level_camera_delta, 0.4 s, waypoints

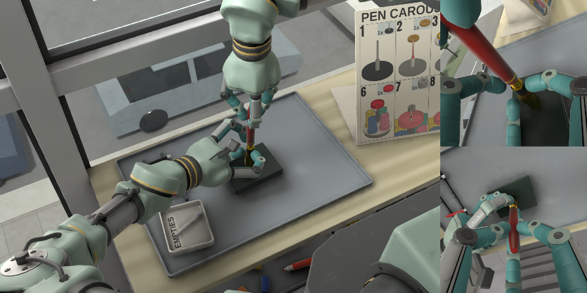R 41 661 607, 2 100 -1, 92 -2 -38, 9, tips 0 -13 146, 12 6 146, -10 5 146. L 39 762 618, 70 34 63, 67 0 -74, 25, tips 0 24 133, 16 -9 133, -17 -10 132. Base. Camera 832, -2 78 63, 100 2 0

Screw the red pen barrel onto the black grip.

R500501500500383500491t500515492i481489488m518488488 L500500500500500500491t500501500i492504500m506504500 B500500500
